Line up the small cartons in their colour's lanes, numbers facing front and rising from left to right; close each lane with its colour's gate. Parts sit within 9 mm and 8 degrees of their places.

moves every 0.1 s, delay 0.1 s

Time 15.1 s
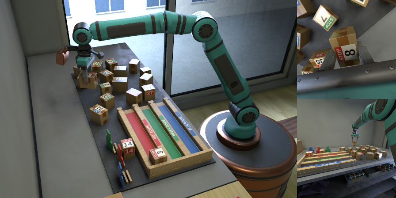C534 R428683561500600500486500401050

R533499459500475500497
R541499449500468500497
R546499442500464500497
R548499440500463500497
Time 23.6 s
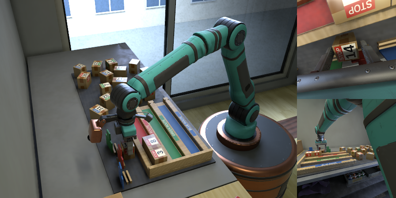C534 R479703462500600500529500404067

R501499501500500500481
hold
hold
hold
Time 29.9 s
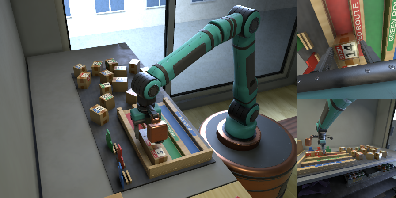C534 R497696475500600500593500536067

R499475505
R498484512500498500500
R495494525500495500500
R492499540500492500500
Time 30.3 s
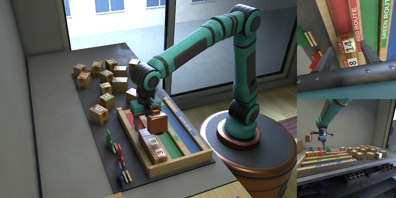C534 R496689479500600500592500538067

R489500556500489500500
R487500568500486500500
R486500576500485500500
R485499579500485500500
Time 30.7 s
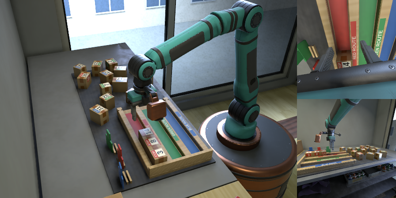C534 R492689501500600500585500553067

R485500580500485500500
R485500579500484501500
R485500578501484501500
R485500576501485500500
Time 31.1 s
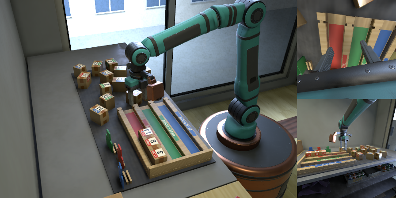C534 R487689530500600499573501569067

R486501569501487500500
R489501557501489500500
R492503541501492500500
R495506524501495500500
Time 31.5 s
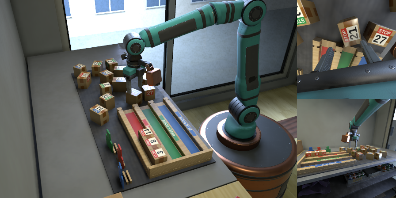C534 R483690551500600499562501579067

R497507512
hold
R499502502
hold
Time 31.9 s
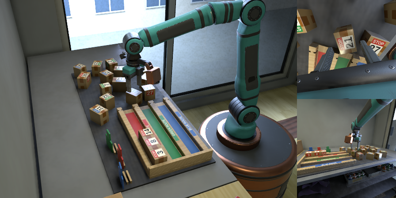C534 R483691554500600500560500580067

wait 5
R499501501
hold
hold
hold
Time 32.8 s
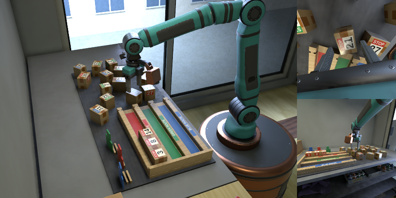C534 R482692554500600500560500580067

R500504501
R500510501
R500520500
R500527500
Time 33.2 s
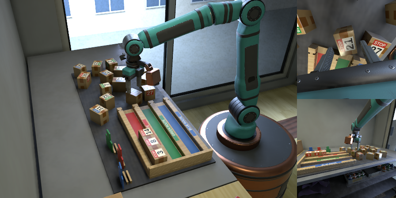C534 R482695554500600500560500580067

R500526500
R499519501
R499510501
hold
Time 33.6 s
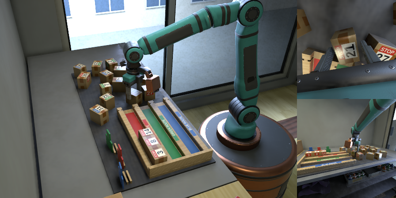C534 R482703554500600500560500580067

hold
R500500501500500500481
hold
hold
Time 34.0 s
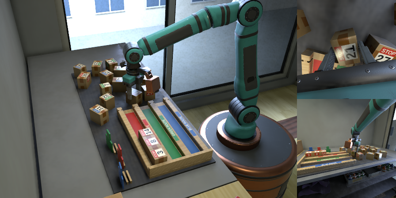C534 R482703554500600500560500580050

hold
hold
R500500501500500500497
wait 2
R500493501500500500497
R500483500500500500497
R500467499500500500497
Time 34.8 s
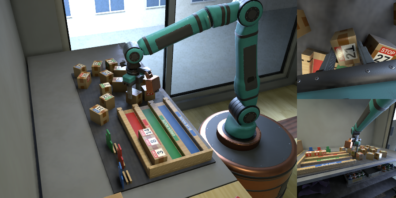C534 R482700554500600500560500580050

R501457496500501500497
R502455486500504500497
R504463474500507500497
R506478456500511500497
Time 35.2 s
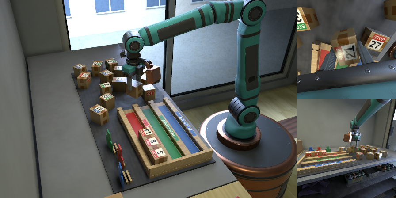C534 R483685549500600500564500577050

R508490443500514500497
R510498431500517500497
R511499426499518500497
R511501424499519500497
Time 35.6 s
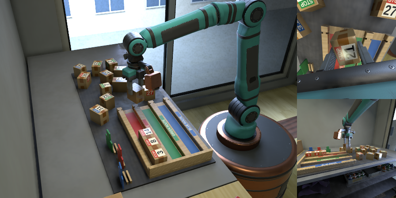C534 R486683526500600501578500563050

R511501424499519500497
R510502429499518500497
R509504437499516500497
R507513452499512500497
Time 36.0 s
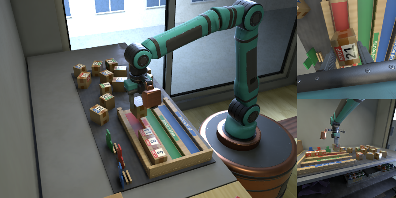C534 R490683499500600501590500543050

R505520466499509500497
R503522482
R501518493
R500510499
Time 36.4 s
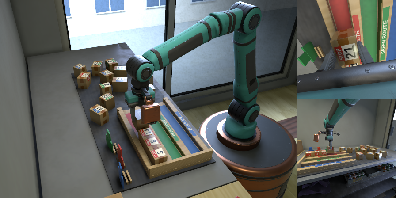C534 R491690490500600500593500536050

hold
R500501501
hold
hold
R500504500
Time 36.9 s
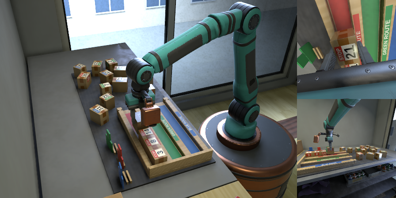C534 R491691490500600500593500536050

R501509499
R502516497
R502519496
R501517497
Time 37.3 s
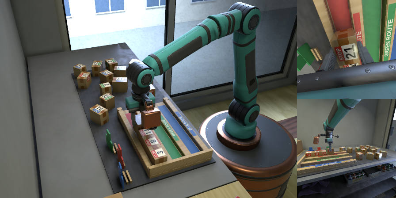C534 R492696489500600500593500536050

R501512498
hold
R501501500
hold
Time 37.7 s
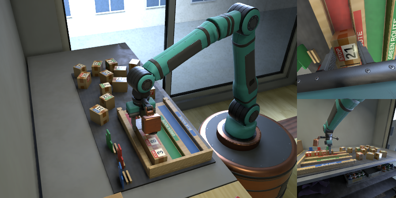C534 R492699488500600500593500536050

hold
R500500500500500500517
hold
hold
hold
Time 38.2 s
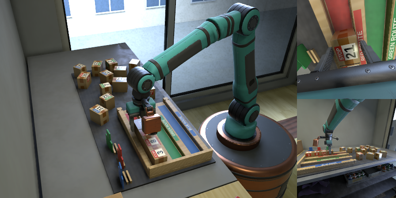C534 R492700488500600500593500536067

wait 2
R500496501
R500490501
R500481501
R500474501
R500474502
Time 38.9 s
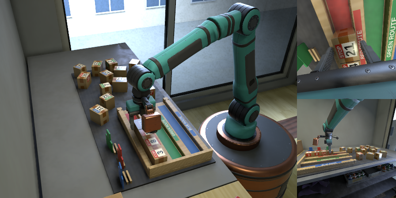C534 R492695488500600500593500536067

R500483503500501500500
R501493508500505500500
R501498517500510500500
R503499532500518500500
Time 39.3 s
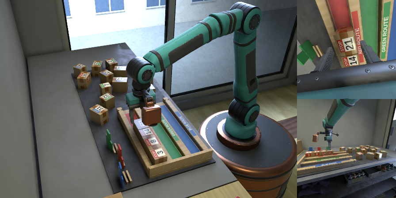C534 R492690489500600500594500533067

R504499547499526500500
R506499559499534500500
R507500568500539500500
R507500573501542500500
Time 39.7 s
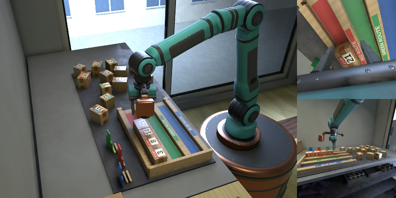C534 R494689507500600499600500499067

R507500575501543500500
R507500576500544500500
R507500576500544500500
R507500574501542500500
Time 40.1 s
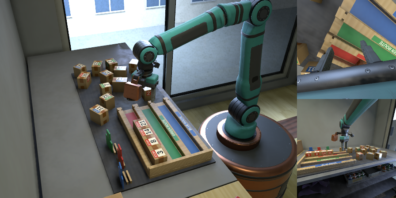C534 R497689534500600499585500447067

R507500570501540500500
R506501562501535500500
R504501551501529500500
R502504535501520500500
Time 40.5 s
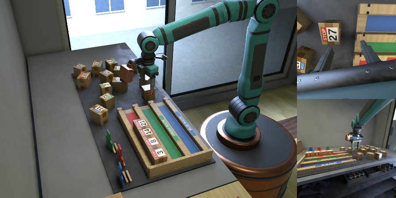C534 R500689558500600499549499413067

R501506521501512500500
R500507510
hold
hold
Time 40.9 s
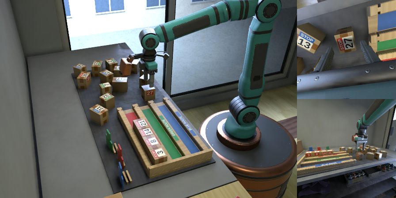C534 R501691565500600500536500407067

hold
hold
R499503501
R498507501
R498514501
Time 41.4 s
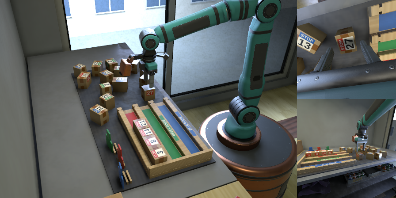C534 R500692565500600500536500407067

R498520500
R498523500
R499523500
R499518501
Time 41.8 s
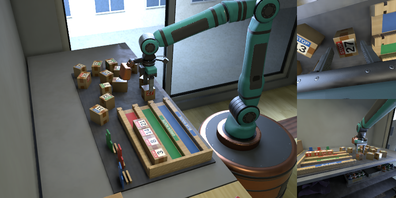C534 R500699565500600500536500407067

R499512501
R499506501
hold
hold
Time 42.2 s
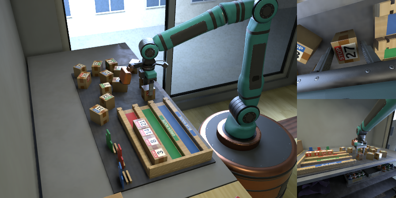C534 R500703565500600500536500407067

R500501501500500500481
hold
hold
hold
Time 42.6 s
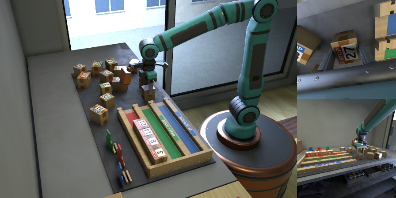C534 R500703565500600500536500407050

hold
R499500500500500499497
hold
hold
hold
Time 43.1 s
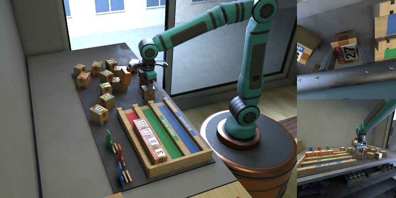C534 R500703565501600500536500407050

R499493501499500500497
R499484500499499500497
R498472496500496500497
R496466488500490500497
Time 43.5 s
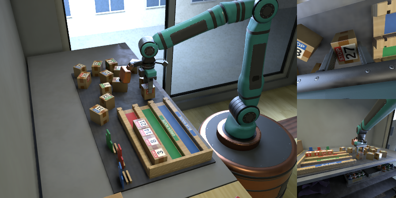C534 R500698564501600500537500407050

R493472474500480500497
R490483460500470500497
R486494445500459500497
R483499435499451500497
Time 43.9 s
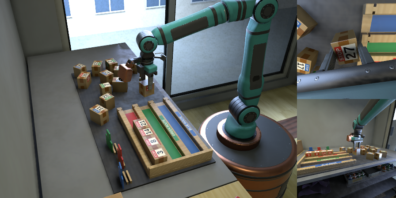C534 R497690551500600501566500425050

R482500429499447500497
R482501428499445499497
R483501429499446499497
R483501432499448500497
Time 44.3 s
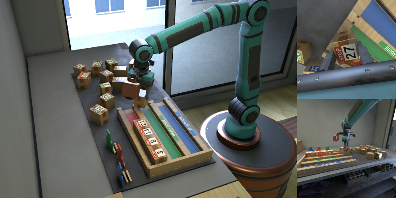C534 R490690525500600501599500484050

R486500441499456500500
R489501453499465500497
R493503470499477500497
R496505484499487500497
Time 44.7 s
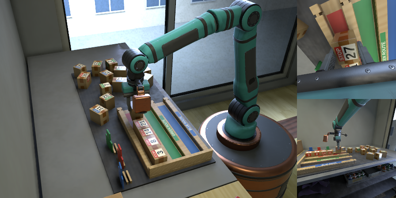C534 R486690507500600501595500532050

R498504494499495500497
R499502499499499500497
R499500501500500500497
R500500501500500500497
R500499501500500500497
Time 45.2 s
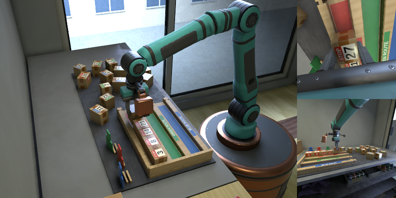C534 R485692505500600500593500536050

R500499501500500500497
R500499501500500500497
R500500501500500500497
R500499501500500500497
R500499501500500500497
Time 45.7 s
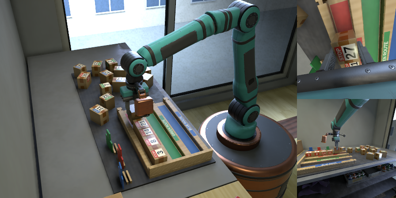C534 R485692505500600500593500536050

R500499501500500500497
R500500501499500500497
R500500501499500500497
R500499501500500500497
R501501501
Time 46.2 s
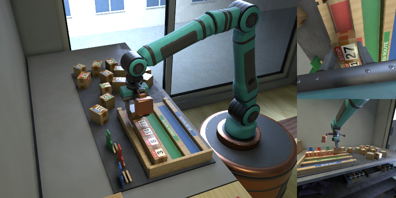C534 R485692505500600500593500536050

R501506500
R502512498500499500500
R502518496
R503519495
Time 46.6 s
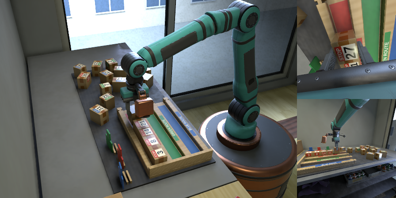C534 R486694504500600500593500537050

R502515496
R501509498
hold
hold
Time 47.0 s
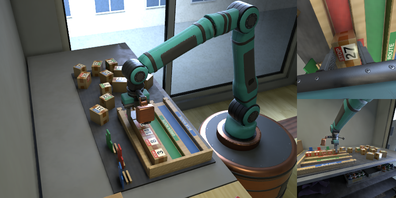C534 R486699503500600500593500537050

hold
R500500501500500500517
hold
hold
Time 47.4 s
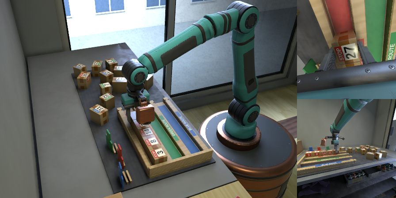C534 R486700503500600500593500537067

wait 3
R500498501
R500492501
R500485501
R500476501
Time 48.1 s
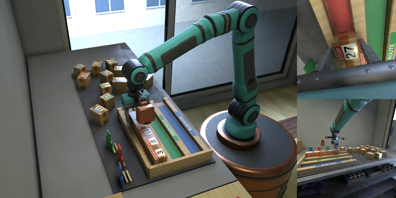C534 R486698503500600500593500537067

R500472501
R496478505499501500500
R491489512499502500500
R482497524500504500500
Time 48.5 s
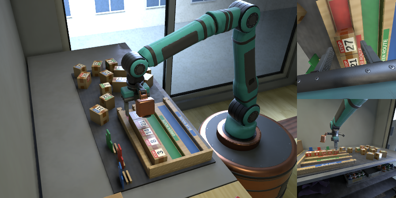C534 R486690504500600500593500536067

R473499535500506500500
R464500547500508500500
R457500555500509500500
R453501560501510500500
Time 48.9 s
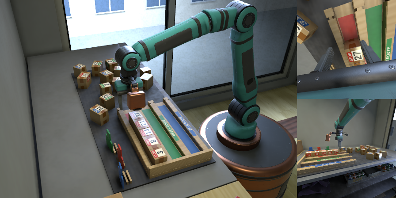C534 R475689517500600499596500529067

R452501561501510500500
R451500562500510500500
R451500562500510500500
R452500562501510501500
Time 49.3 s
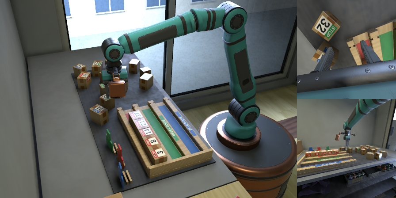C534 R458689539501600499599499516067

R452500561501510501500
R452500561501510501500
R451500562500511500500
R452500562500511500500
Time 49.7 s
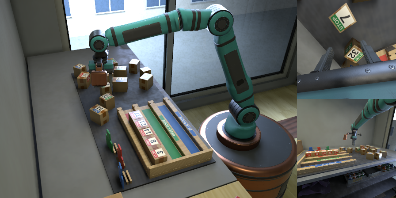C534 R440690561500600499600500504067

R452500562501510500500
R454500559501509501500
R457500555501509501500
R464500547500508501500
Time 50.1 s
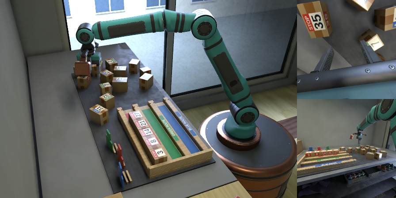C534 R423690583501600499600499491067

R473501537500506500500
R483504523501504500500
R491507513
hold
